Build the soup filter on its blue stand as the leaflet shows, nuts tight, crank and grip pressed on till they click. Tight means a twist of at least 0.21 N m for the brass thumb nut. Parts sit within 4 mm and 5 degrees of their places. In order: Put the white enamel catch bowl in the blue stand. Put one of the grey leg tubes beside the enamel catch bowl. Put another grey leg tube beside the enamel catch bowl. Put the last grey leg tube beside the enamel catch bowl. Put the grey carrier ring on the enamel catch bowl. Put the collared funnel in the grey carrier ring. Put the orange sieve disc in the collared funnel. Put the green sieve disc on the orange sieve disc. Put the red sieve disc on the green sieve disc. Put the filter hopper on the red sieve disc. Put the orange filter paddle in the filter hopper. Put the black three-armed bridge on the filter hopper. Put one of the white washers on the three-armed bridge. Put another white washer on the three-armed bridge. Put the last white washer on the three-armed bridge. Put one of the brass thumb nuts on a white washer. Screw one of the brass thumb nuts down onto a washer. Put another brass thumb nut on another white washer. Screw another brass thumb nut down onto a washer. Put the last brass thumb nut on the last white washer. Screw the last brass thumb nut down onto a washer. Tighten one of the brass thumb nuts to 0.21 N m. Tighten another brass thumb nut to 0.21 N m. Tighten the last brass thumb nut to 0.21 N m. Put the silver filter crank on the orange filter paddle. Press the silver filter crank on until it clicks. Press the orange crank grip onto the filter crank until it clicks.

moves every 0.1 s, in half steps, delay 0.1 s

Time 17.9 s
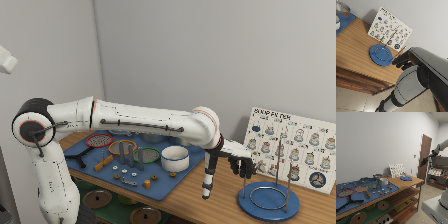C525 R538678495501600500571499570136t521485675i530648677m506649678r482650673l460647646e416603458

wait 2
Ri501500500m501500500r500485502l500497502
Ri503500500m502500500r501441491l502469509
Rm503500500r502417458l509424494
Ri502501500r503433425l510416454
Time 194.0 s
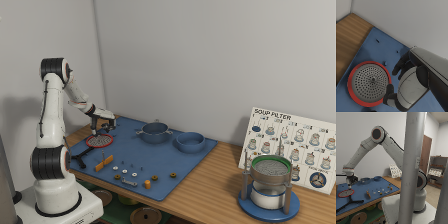C525 R401746705500600499571500571016t525540655i524594657m509562606r486557594l470555584e385618597

R479508515
R491502507
hold
hold
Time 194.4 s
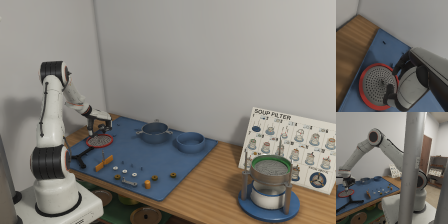C525 R397748708500600500570500571016t525540655i524594657m509562606r486557594l470555584e384620599

hold
hold
R502498496
R502496496
R502496496
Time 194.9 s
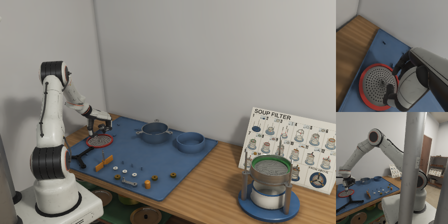C525 R398748708500600500570500571016t525540655i524594657m509562606r486557594l470555584e384620599

hold
hold
R497508503
R493518506
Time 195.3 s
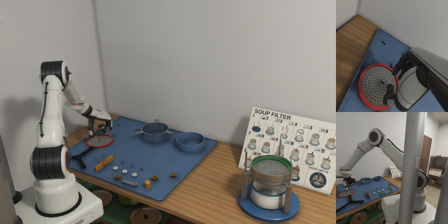C525 R398748708500600500570500571016t525540655i524594657m509562606r486557594l470555584e384620599

R491530507
R491532507
R493532501
R498526499
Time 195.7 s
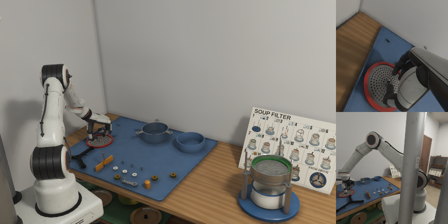C525 R396756710500600500570500571016t525540655i524594657m509562606r486557594l470555584e383625603

R501518498
R501510498
R499504497
hold
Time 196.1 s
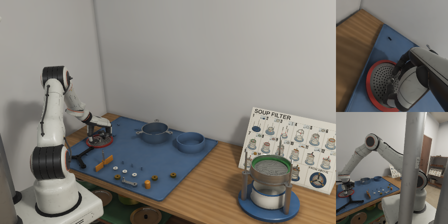C525 R396759710500600500570500571016t525540655i524594656m509562606r486557594l470555584e383626604

hold
R500498496
R500496496
hold
R501496498
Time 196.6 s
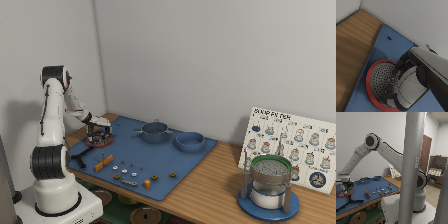C525 R396759710500600500570500571016t525540655i524594656m509562606r486557594l470555584e383626604

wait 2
Rt500506500i500497500
Rt500508500i501495500
hold
Rt500497500i501495500
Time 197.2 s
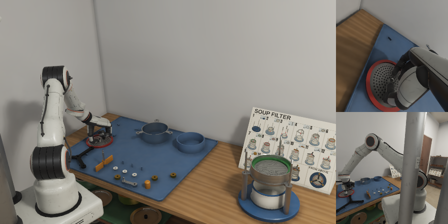C525 R396758710500600500570500571009t525546655i525590657m509562606r486557594l470555584e383626604

Ri500495500
Ri500495500
Ri500495500
Ri501495500
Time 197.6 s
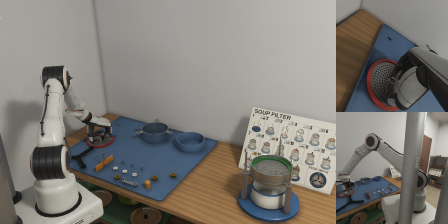C525 R396758710500600500570500571010t524542655i525585657m509562606r486557594l470555584e383626604

Rt500503499i500499499
Rt500506498i500498498m500500498r500500499l500500499
Rt501510497i501494497m500500495r500500496l501501497
Rt501512496i502490495r500500496l501501496
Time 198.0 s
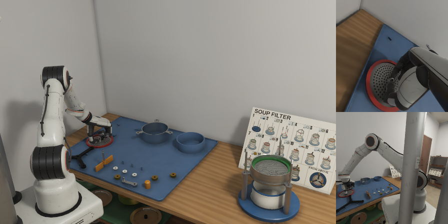C525 R396758710500600500570500571005t524546654i526582656m509562604r486557593l470556584e383626604

Rm500500495r500500496l501501496
Rt501510497i501491496m500500496r500500496l501501497
Ri501490496m500500496r500500496l501501497
Rt501510496m500500496r500501496l500501497
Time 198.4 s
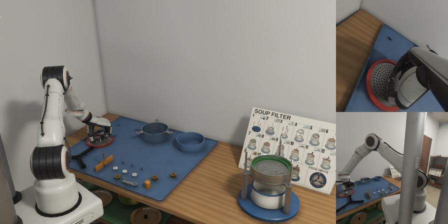C525 R396758710500600500570500571002t524548654i526581656m509562598r486557587l470557579e383626604

Rm500500496r500501496l500501497
R499496497m500500496r499501496l500501497
R499492497m500500496r499501496l500501497
R501484498
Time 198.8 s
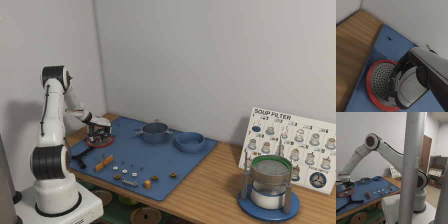C525 R396758710500600500570500571002t524548654i526581656m509562593r486558582l470559574e383626604

R501474498m500501497r500502498l500501498
R504464495
R520452484500504500500
R541444470500506500500m500501500r499502499
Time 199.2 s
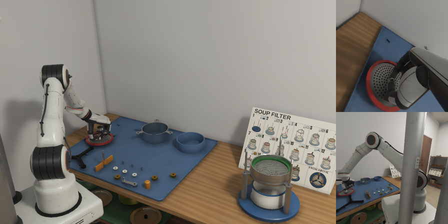C525 R396752709500600500570500571003t524548654i526581656m509563589r486560580l469560572e384622600

R567444448500506500500
R589454433498508499500
R600458427498510499500
R600458427500510500500
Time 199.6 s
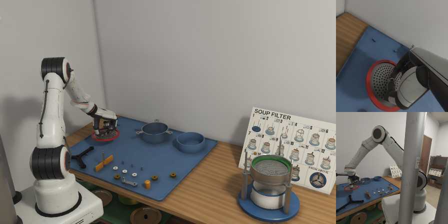C525 R412742698500600500574500567003t524548654i526581656m509564589r485561579l469560572e391610589

R598458426500510500500
R599460425498510499500
R598460426498510499500
R598460428498510499500
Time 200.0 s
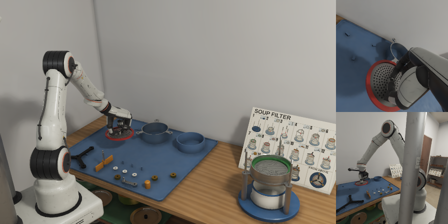C525 R434733682500600501579499562003t524548654i526581656m509564589r485561579l469560572e398602577

R600458427498510499500
R598460428498510499500
R598458426498510499500
R598458426498510499500
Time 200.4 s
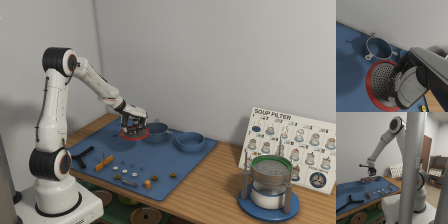C525 R456725667500600501583500556003t524548654i526581656m509564589r485561579l469560572e403597565

R598460426498510499500
R600460427498510499500
R599458429498510499500
R597458430499510497500
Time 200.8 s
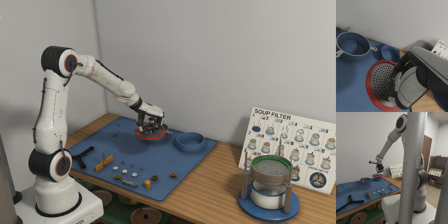C525 R475717653499600501586500551003t524548654i526581656m509564589r485561579l469560572e405595558

R598458426499510497500
R596460428498510499500
R598458428498510499500
R597458430499510497500
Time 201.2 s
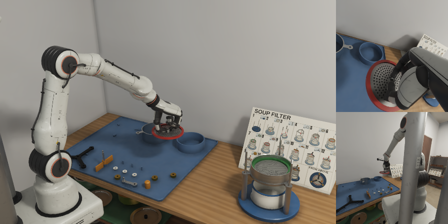C525 R499708636499600501590501544003t524548654i526581656m509564589r485561579l469560572e408594551

R600456427499510497500
R598460428498510499500
R599458429499510497500
R597460430499510497500
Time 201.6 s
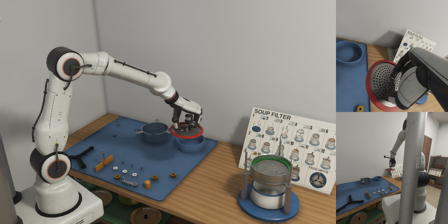C525 R518700622499600500593501538003t524548654i526581656m509564589r485561579l469560572e412594549

R596458428499510497500
R596460428499510497500
R598458428499512497500
R597458430499512497500
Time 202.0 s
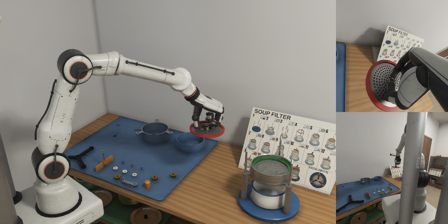C525 R542690605500600500595500530003t524548654i526581656m509564589r485561579l469560572e423598547

R597460430499512497500
R598464428499514497500
R598472428499512497500
R600482427
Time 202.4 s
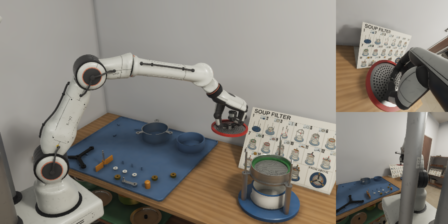C525 R561683592499600500598501522003t524548654i526581656m509564589r485561579l469560572e433602547

R597496430501502498500
R590508436501502498500
R576514443499504497500
R563514455500504496500
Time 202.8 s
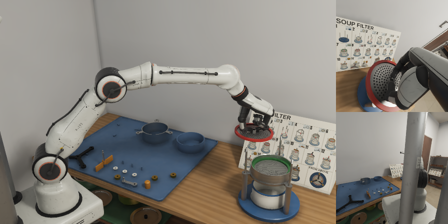C525 R584683575499600500598501519003t524548654i526581656m509564589r485561579l469560572e453617544

R552512463
R540510471
R528506479499502497500
R518502488
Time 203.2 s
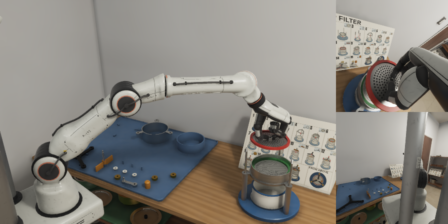C525 R595686567499600500598501518003t524548654i526581656m509564589r485561579l469560572e460626542

R507500494t503509496i502490494
R499498497
hold
hold
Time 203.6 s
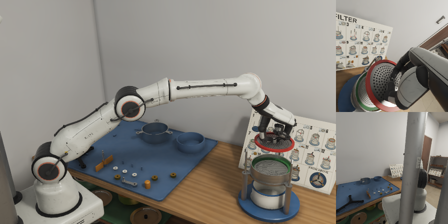C525 R597686565500600500599500517003t525548654i526581656m509564589r485561579l469560572e462629542

hold
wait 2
R497496503
hold
hold
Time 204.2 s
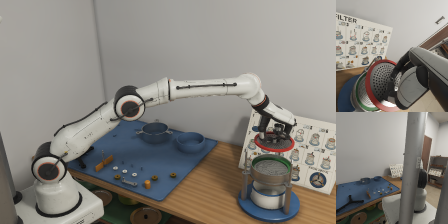C525 R597686566500600500599500517003t526548654i526581656m509564589r485561579l469560572e462629542

R496498500
hold
R497508501501500503500
R500526500503500508500
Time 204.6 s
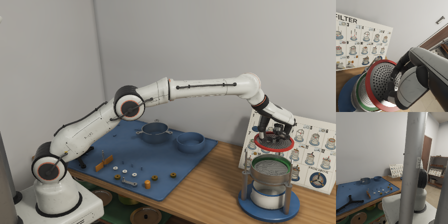C525 R597686566500600500599500517003t526548654i526581656m509564589r485561579l469560572e462628542

R500550500503500512500
R502566501504500517500t500510497
R500568500503502514500
R498564499
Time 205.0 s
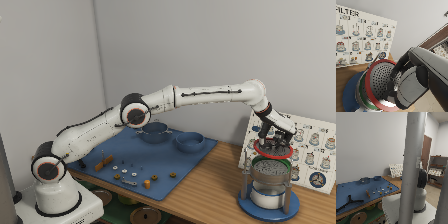C525 R597696566491600502598508517003t525548654i526581656m509564589r485561579l469560572e468639542

R496544500502500501500
R495532502
R497526501
R497526501500500496500
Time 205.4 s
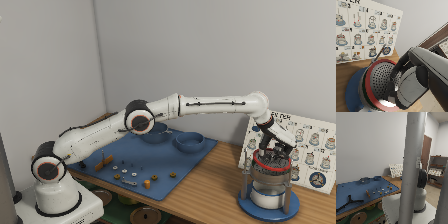C525 R597709566488599503598511517003t524548654i526581656m509564589r485561579l469560572e470642542

R497522501501500492500
R496516500503500488500
R494512500501500487500
R494510500501500487500
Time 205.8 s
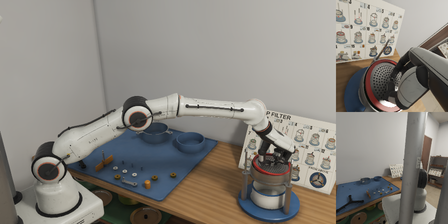C525 R597714566494600504598506517003t524548654i526581656m509564589r485561579l469560572e466635541

R494506500501500492500
R495502496
R495498496
R495496496
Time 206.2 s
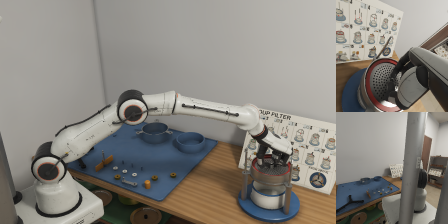C525 R597716566498600504599501517003t524547655i526581656m509564589r485561579l469560572e465632541

hold
R497498497
R498498499
R497498501
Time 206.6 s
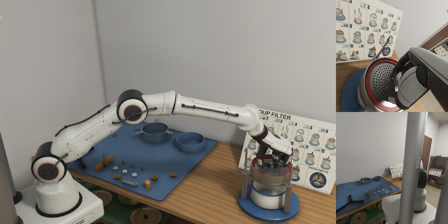C525 R597716566498600504599501517003t524547655i526581656m509564589r485561579l469560572e465632541

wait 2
R497498501t501508497i501493497
Rt500503499i500497499
Rt500499500i500501500
Rt500499500
Rt500498500i500502500
Rt501498500i500502500
Rt500494500i499507500m500499502r500499502l500499502
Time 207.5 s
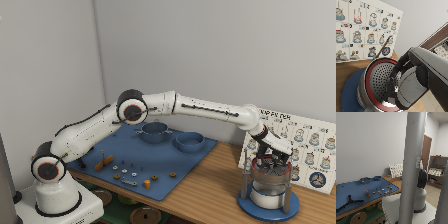C525 R597716566498600504599501517008t524545655i526583656m509564589r485561579l469560572e465632541

Rt500493500i499510500m500499508
Rt500496500i499508500m500497510r500497508l500498505
Rm500499510r500498506l501497508
Rt500501500m500500508l501499505
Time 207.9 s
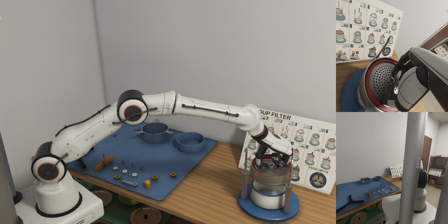C525 R597716566498600504599501517017t524539655i525593656m509561600r486558586l469557578e465632541

Rr501498505l501501504
Rl501500502
Rm500500501r500499504l500500502
Rr500500502l500499502
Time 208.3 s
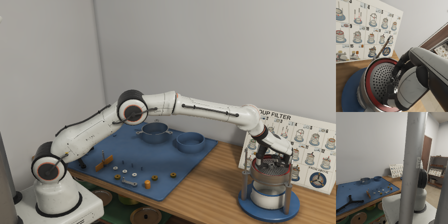C525 R597716566498600504599501517016t524540655i524593656m509562605r486556592l469557582e465632541

R497492501r500501502
R497484501r500501502l501499501
R496474498l501499501
R496464498
R498444499
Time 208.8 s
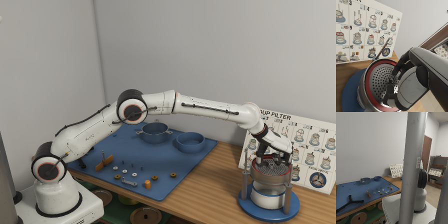C525 R597713566498600504599501517016t524540655i524593656m509562605r486557594l470556584e464631541

R497432501
R496432500
R496448500
R498470499
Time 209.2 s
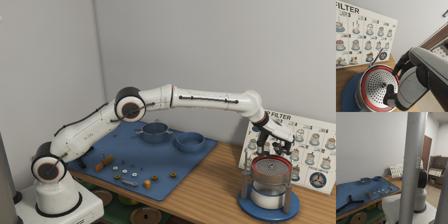C525 R597701566499600504599501517016t524540655i524593656m509562605r486557594l470556584e463629541

R498490499500500500500
hold
hold
R496492500
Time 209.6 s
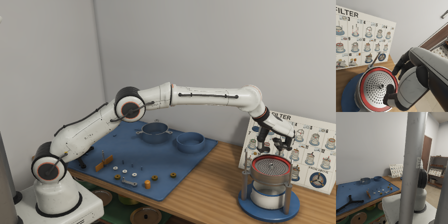C525 R597697566498600504599501517016t524540655i524593656m509562605r486557594l470556584e463629541

R496484500
R497474501
R497470501
R496480500
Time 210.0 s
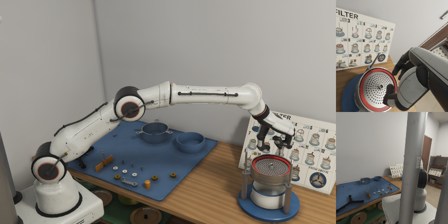C525 R597694566499600504599501517016t524540655i524593656m509562605r486557594l470556584e463629541

hold
hold
hold
R498498499
Rt500498502i499504502m500501502
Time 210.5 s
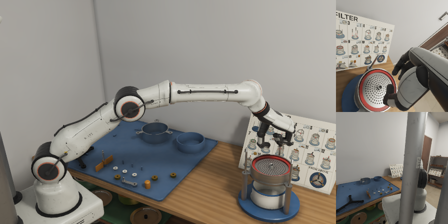C525 R597692566498600504599501517016t524540655i524593656m509562605r486557594l470556584e463629541

Rt500482514i498523507m499507517r499501508l500499502
Rt499451518i499554504m496537545r497515539l500501524
Rt496425502i503567496m496591548r495563562l495529557
Rt494432482i507559486m498611520r496616540l488589552
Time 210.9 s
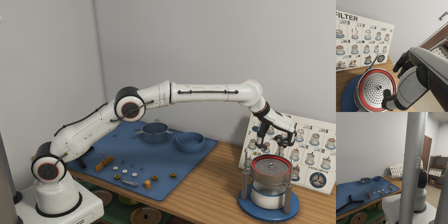C525 R597692566498600504599501517058t524518670i522622664m507572629r485559610l470554592e463629541

Rt497459477i506535486m501579495r499601508l485615507
Rt501486486i504517491r502556487l488585474
Rt502496494m500509495r501520490l498537471
Rr500510494l501511487
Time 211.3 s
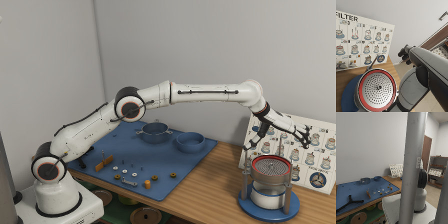C525 R597692566499600504599501517136t521449651i530684648m506682650r482678648l453673624e463629541

R486498498t500505503i500495506m500495506r500498505l506492509
R467498495500498500500t500510509i500489511m500489512r500489512
R444496494500494500500t500512512i500487513m500488512r500488512l504489512
R424498496500494500500t500511510i500487512m500488511r500487511l502490509
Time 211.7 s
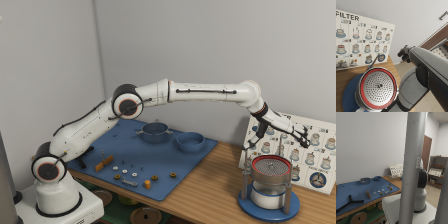C525 R593692565498600504598501518136t521455656i530677656m506677658r482676654l459669629e457621540

R415502510500492500500t501510506i500487510m500488510r500487510l501489510
R416510540500488500500t501509505i500487509m500488509r500489509l500495504
R418518570497486501500i500494504m500495504r500495504l500496503
R422522591497486501500t500504503i500496503m500496503r500497502
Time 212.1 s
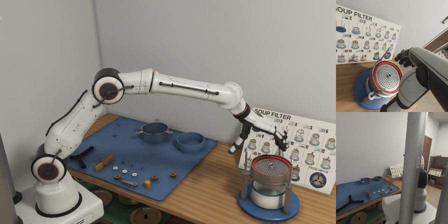C525 R575694571500600504597499525136t522468666i530660669m506661670r482661666l460658638e443608541

R426524599499488502500t500502502
R428524600499488502500t500503502
R429524600499486502500t500501500i500498501m500498501
R429524600499486502500t500496497i500500501m500499500
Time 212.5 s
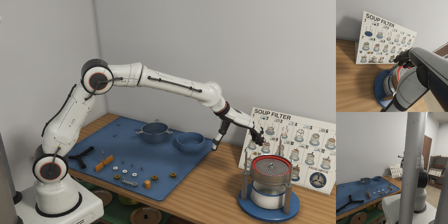C525 R562699589500600503594499533136t522472669i530658671m506659672r482659667l460656639e436604545

R428526600502488501500t500502501i500501500
R428524598502488501500
R428524598500488500500t502504502m500501500
R430524599500488500500t500501501
